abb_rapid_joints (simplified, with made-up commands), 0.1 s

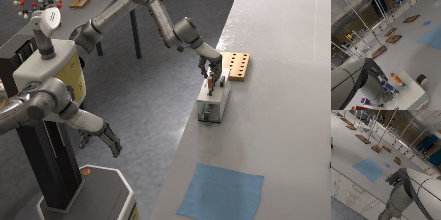R joints 99 107 -72 90 -76 79 -172, 520 -499 303, 0 0 -100, 100 0 0, 104, tips 9 -10 133, 25 112 135, 7 113 135, -11 113 131. L joints 122 50 -113 96 89 -49 67, 749 104 191, 0 0 -100, -99 11 0, 17, tips 15 -27 134, 17 -74 135, 7 -47 80, -11 -43 71. Torso joints 643. Base. Camera 1076 -1348 1184, -28 74 -61, 95 28 -9
T_ROB_R: MoveAbsJ [99.4,107.0,-72.2,90.0,-76.3,79.1,-171.9], v10, fine, tool0;
T_ROB_R: g_MoveTo 103.7;
T_ROB_R: Set_thumb [8.8,-10.0,133.1];
T_ROB_R: Set_index [24.9,112.3,134.9];
T_ROB_R: Set_middle [6.5,112.7,135.3];
T_ROB_R: Set_ring [-11.4,113.1,131.3];
T_ROB_L: MoveAbsJ [122.0,49.9,-112.7,95.8,89.4,-48.9,67.5], v10, fine, tool0;
T_ROB_L: g_MoveTo 17.1;
T_ROB_L: Set_thumb [14.8,-27.3,133.9];
T_ROB_L: Set_index [16.5,-74.1,135.2];
T_ROB_L: Set_middle [6.9,-47.1,80.1];
T_ROB_L: Set_ring [-11.0,-43.2,71.1];
Set_torso [643.1];
Set_base [0.0,0.0,0.0];

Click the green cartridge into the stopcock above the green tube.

T_ROB_L: MoveAbsJ [122.6,49.8,-112.6,95.4,90.4,-49.3,66.7], v30, fine, tool0;
T_ROB_L: g_MoveTo 16.8;
T_ROB_L: Set_thumb [14.9,-27.4,133.9];
T_ROB_L: Set_index [16.4,-74.1,135.2];
T_ROB_L: Set_middle [6.8,-47.3,80.3];
T_ROB_L: Set_ring [-11.0,-43.1,71.1];
Set_base [0.2,-0.1,0.0];
